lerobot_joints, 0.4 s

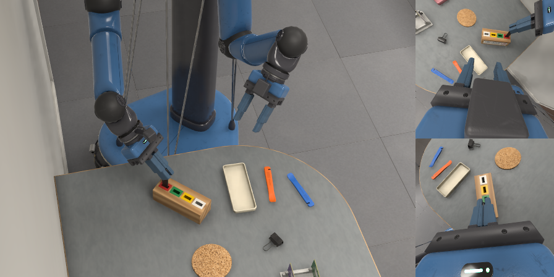R joints -38 51 36 39 -62 117, 564 326 107, -1 70 -71, 100 1 0, 5. L joints 59 4 134 42 -112 -39, 383 454 211, 67 -10 -74, -11 -99 4, 47. Torso joints 710. Camera 1390 880 1549, -54 -29 -79, -51 86 4
{"right_j1.pos": -38.4, "right_j2.pos": 50.8, "right_j3.pos": 35.6, "right_j4.pos": 39.1, "right_j5.pos": -61.6, "right_j6.pos": 116.8, "right_grip.pos": 5, "left_j1.pos": 59.3, "left_j2.pos": 4.1, "left_j3.pos": 134.1, "left_j4.pos": 42.4, "left_j5.pos": -112.4, "left_j6.pos": -38.7, "left_grip.pos": 50, "t1.pos": 709.7}

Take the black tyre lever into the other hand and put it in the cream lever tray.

{"right_j1.pos": -38.8, "right_j2.pos": 49.7, "right_j3.pos": 46.9, "right_j4.pos": 36.3, "right_j5.pos": -69.6, "right_j6.pos": 124.5, "right_grip.pos": 0, "left_j1.pos": 60.4, "left_j2.pos": -0.2, "left_j3.pos": 134.1, "left_j4.pos": 47.0, "left_j5.pos": -105.5, "left_j6.pos": -41.3, "left_grip.pos": 50, "t1.pos": 709.7}
